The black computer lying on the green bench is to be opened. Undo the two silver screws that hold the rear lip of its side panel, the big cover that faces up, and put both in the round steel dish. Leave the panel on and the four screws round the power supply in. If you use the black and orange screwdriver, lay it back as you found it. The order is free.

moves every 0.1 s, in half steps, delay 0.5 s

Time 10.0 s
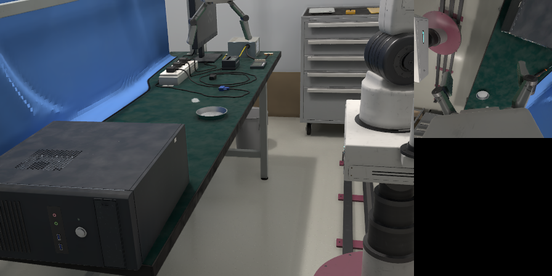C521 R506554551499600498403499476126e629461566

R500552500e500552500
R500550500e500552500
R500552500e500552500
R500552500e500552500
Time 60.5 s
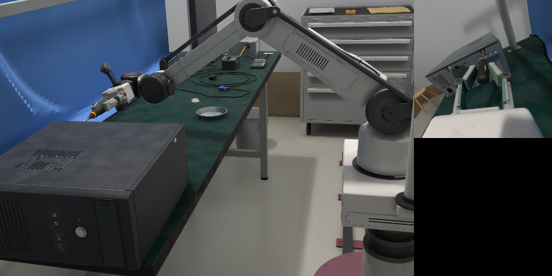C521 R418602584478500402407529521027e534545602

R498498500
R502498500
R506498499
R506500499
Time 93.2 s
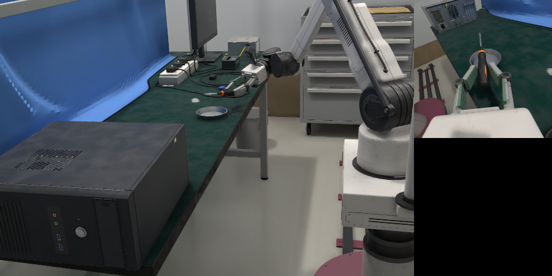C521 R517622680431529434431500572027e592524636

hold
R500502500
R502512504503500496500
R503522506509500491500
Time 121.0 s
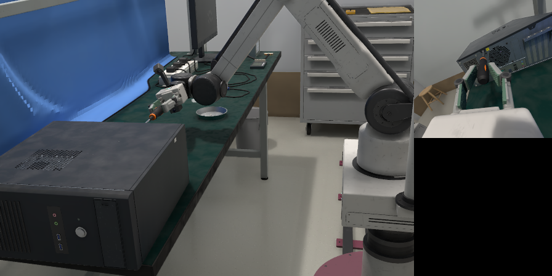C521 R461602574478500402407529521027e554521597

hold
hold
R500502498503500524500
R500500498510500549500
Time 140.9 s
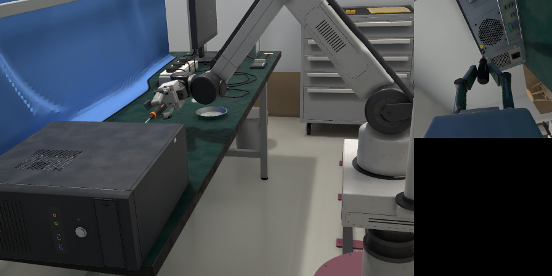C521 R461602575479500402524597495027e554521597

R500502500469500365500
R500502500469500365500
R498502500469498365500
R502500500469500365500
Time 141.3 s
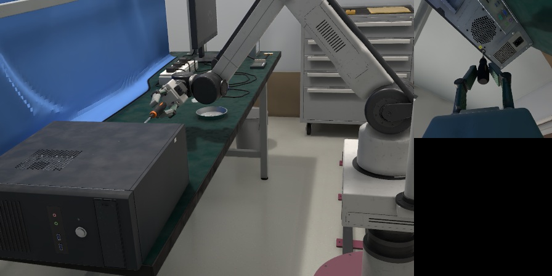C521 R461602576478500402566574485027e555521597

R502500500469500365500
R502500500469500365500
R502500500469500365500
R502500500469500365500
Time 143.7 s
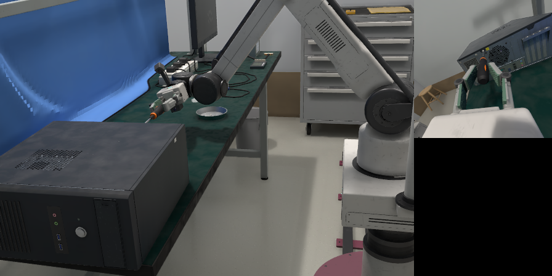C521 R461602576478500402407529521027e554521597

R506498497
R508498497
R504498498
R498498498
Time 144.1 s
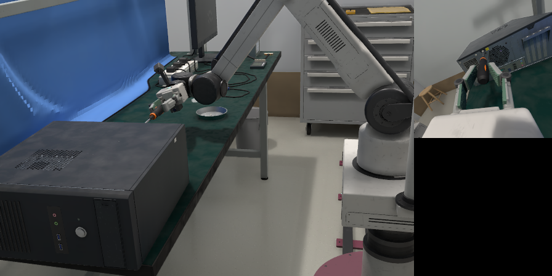C521 R461602575478500402407529521027e554521597

R494498501
R492500501
R496500500
R502498500
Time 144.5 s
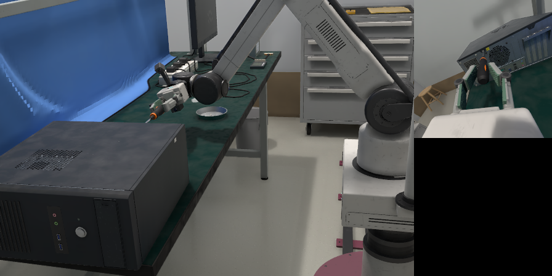C521 R462602575477500403407529522027e555520597

R506498497
hold
R504502500
R500504500
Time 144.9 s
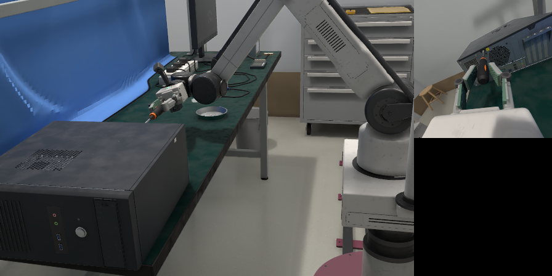C521 R461602575479500402407529520027e554521597

R496506500
hold
R498502500
R502500500
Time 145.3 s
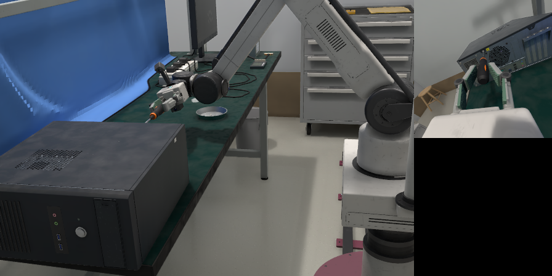C521 R461601574477500403407529522027e555520596

R504498500
R504496500
R502498498
R500498496
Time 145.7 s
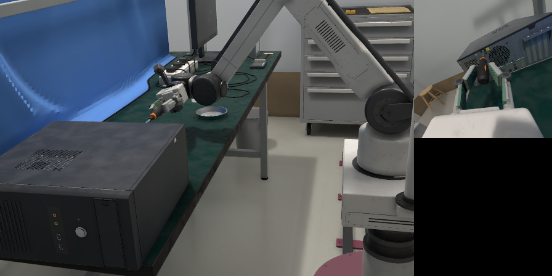C521 R461602574479499402407529520027e554521597

R498500496
hold
hold
hold
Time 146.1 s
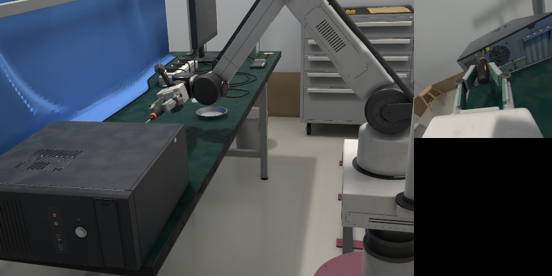C521 R461602574478500403407529521027e555521597

R500500498505500524500
R500500498510500549500
R500500498518500584500
R502498498525500610500
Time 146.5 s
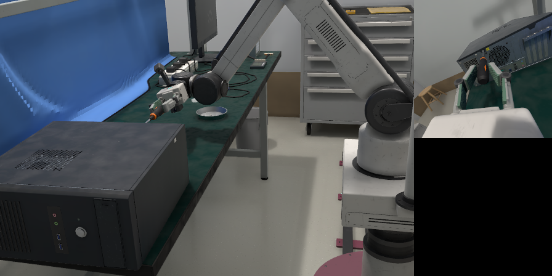C521 R461602574478500402407529521027e555520597

R500502498528500628500
R502500498531500635500
R498502498531498637500
R500502498531500637500
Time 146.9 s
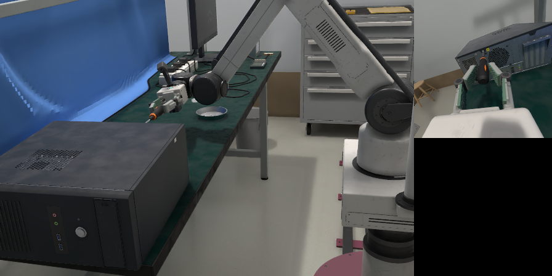C521 R461602574478500402403512522027e554521597

R500502498531500635500
R500502498531500635500
R498502500531500635500
R498502500531500635500
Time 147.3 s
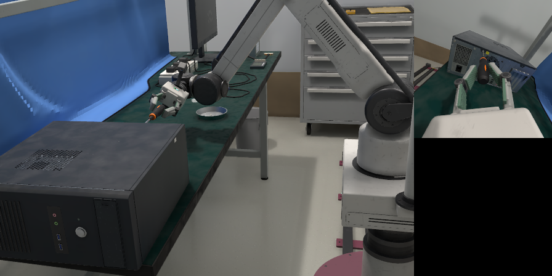C521 R461602574478500402422440518027e555521597

R498502498531500635500
R498498498533500635500
R496498498533500635500
R496500498531500635500
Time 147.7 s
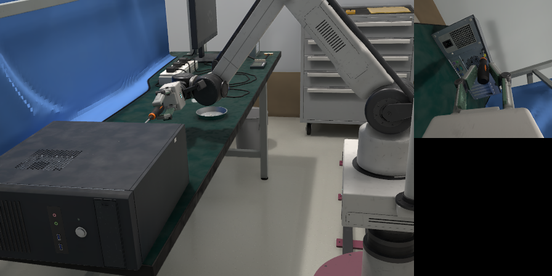C521 R461602574478500402491400502027e554521597

R500498498531502635500
R500498498531502635500
R500498498531502635500
R498498498531500635500
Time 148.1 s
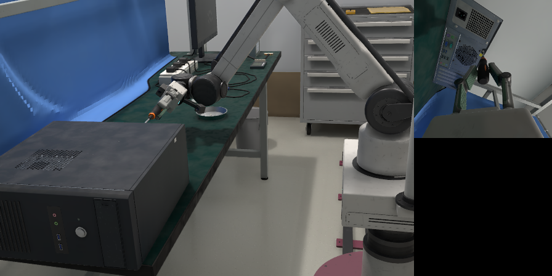C521 R461602574479500402566427486027e554521597

R498496498531500635500
R500496498531502635500
R502498498529502636500
R500498500528500628500
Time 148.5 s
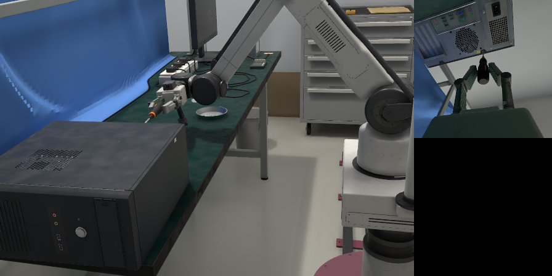C521 R461602574478500402598501478027e554521597

R500498504519500586500
R501500508507500537500
R501500510497500490500
R501500508489500459500
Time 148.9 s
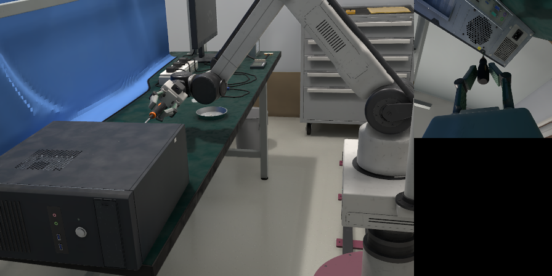C521 R461602574478501402565575486027e554521597

R500500502483500424500
R498500500477500394500
R498500500473500374500
R500502500470500367500
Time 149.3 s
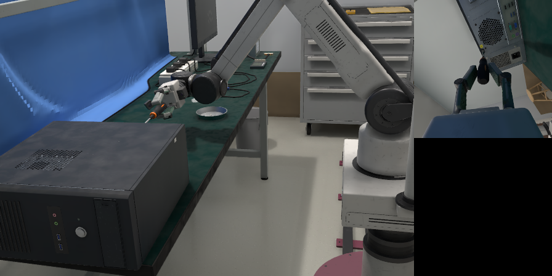C521 R461602575478500402525597495027e555521597

R500502500469500365500
R502502500469500365500
R502502500469500365500
R502502500469500365500
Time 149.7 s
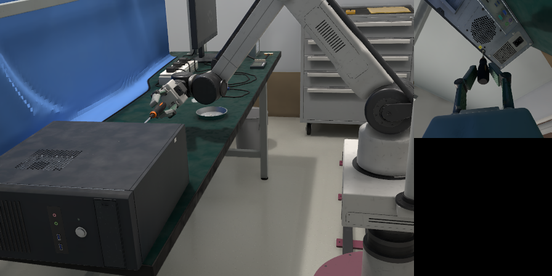C521 R461602576478500402566574485027e554521597

R502502500469500365500
R500502500469498365500
R500500500469498365500
R502500500469500365500
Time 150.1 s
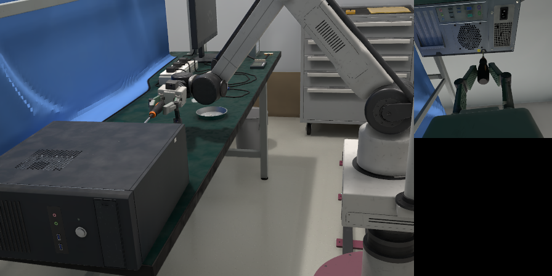C521 R461602576478500402598500478027e554521597

R502498500469500365500
R502500500469500365500
R502498500469500365500
R502498500469500365500
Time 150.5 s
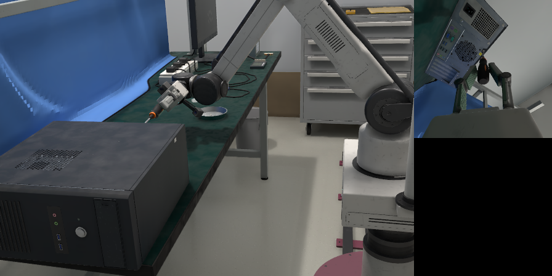C521 R461602576478500402565426485027e554521597

R502498500469500365500
R500498500469500365500
R500498500469500365500
R500498500469500365500
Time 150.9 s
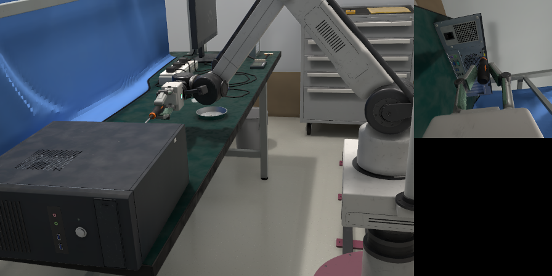C521 R461602576478500402490401502027e554521597

R500498500469500365500
R500498500470500373500
R500500500479500410500
R500500500
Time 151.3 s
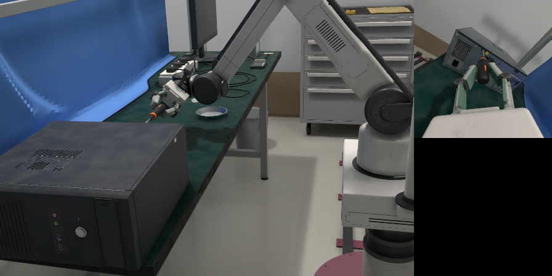C521 R462602576478500402421441518027e555521597

hold
hold
hold
R496500497500500500500
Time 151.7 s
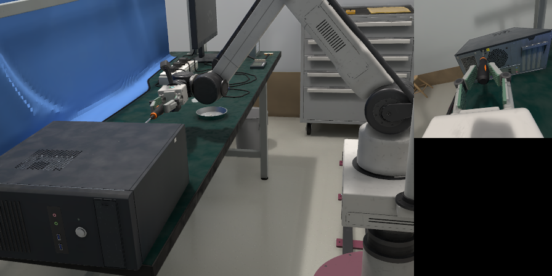C521 R462602576478500402404517522027e555521597

R493502495
R497502494
R502500496
R505498495
R506496497
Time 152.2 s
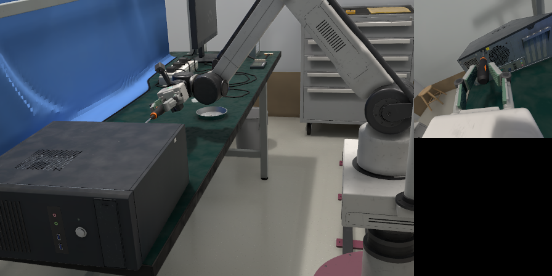C521 R462602576478500402407529521027e555521597

hold
R498498498
R494500499
R492500499
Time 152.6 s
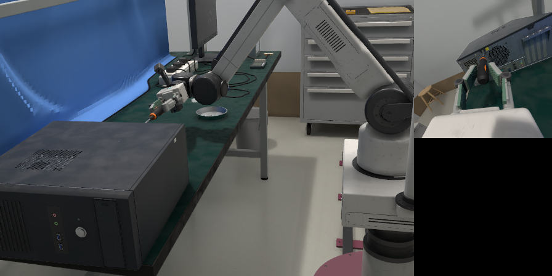C521 R461602575478500402407529521027e554521597

R496500500
R502498500
R506498499
R508500499
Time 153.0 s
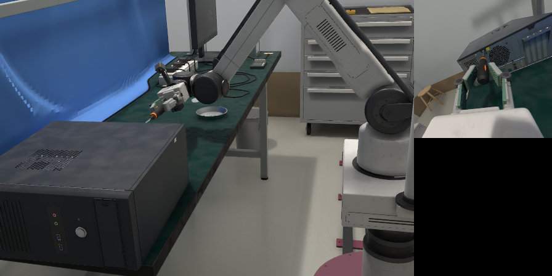C521 R462602575478500403407529522027e555520597

R504502500
R500504500
R496504500
R494504501
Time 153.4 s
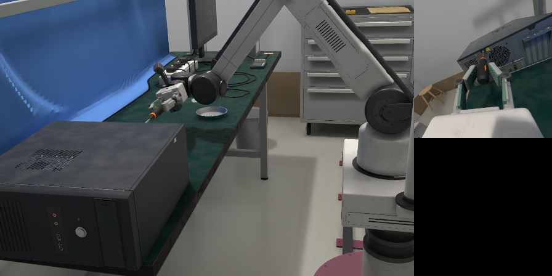C521 R461602574479500402406529521027e554521597

R498502500
R502500500
R504498500
hold
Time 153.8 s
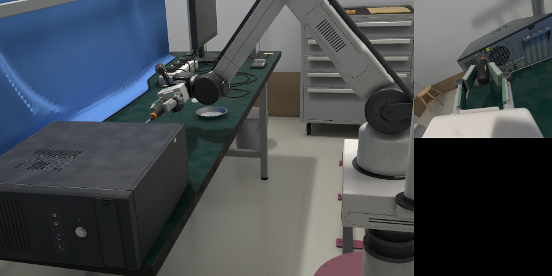C521 R462602574478500403407529521027e555520597

R500498498
hold
R498498496
hold
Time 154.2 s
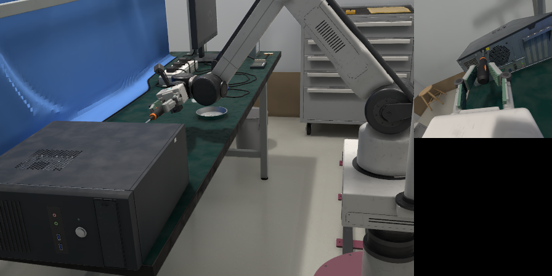C521 R461602575478499402407529521027e554521597

hold
R500500498505500522500
R500500500510500547500
R500500500518500582500
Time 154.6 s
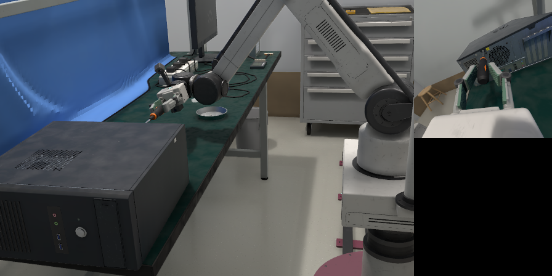C521 R461602574478500402407529521027e555520597

R500502500523500606500
R500500498527500622500
R500502498527500626500
R500502498528500628500
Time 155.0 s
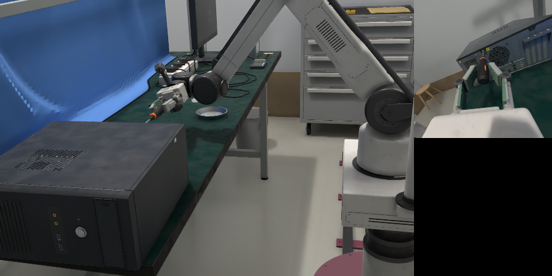C521 R461602574478500402405523521027e555520597

R498502498528500628500
R498500498530500627500
R498500498530500627500
R498500498530500627500
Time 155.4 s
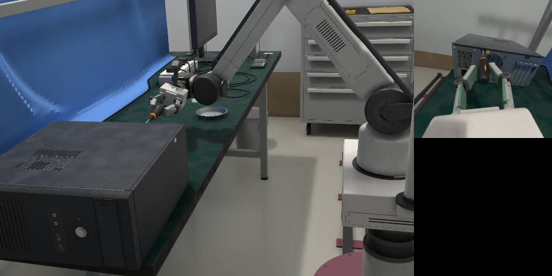C521 R461602574478500402411460520027e554521597

R498502500528500628500
R498502500528500628500
R500500500527502620500
R500498504520502580500
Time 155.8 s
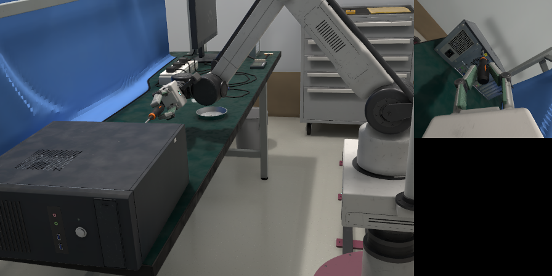C521 R461602574478500402465407508027e554521597

R503500508508502533500
R501500510499500488500
R501502506491500459500
R500498502485500427500
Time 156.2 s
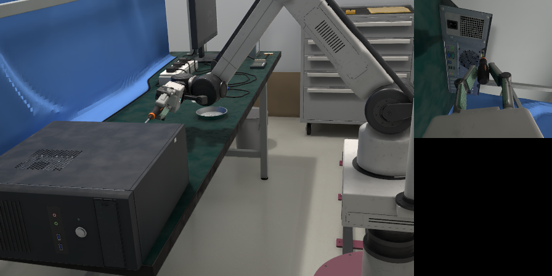C521 R461602574479499402539408492027e554521597

R502500500478500402500
R502498500474500384500
R502500500471500381500
R502500500471500379500
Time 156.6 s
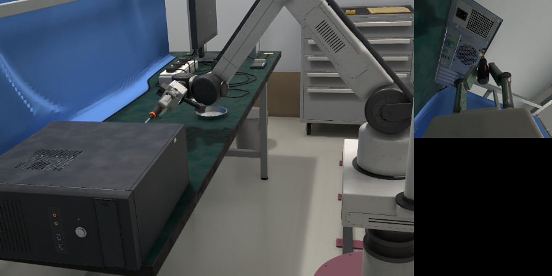C521 R461602576478500402556418488027e554521597

R502498500473500378500
R502498500473500378500
R502498500473500378500
R500500500471500379500
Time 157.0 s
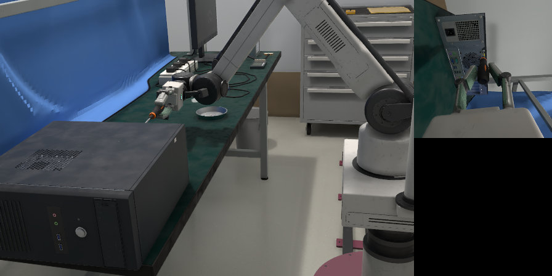C521 R461602576478500402501400500027e554521597

R500500500471500377500
R500500500471500377500
R500496500473500378500
R500496500473500378500
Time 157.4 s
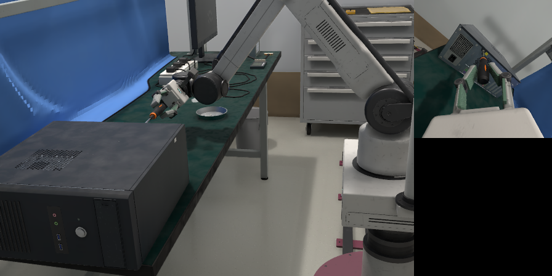C521 R462602576478500402434426515027e555521597

R498498500473500378500
R498498500473500376500
R498500500474500384500
R500498500482500418500
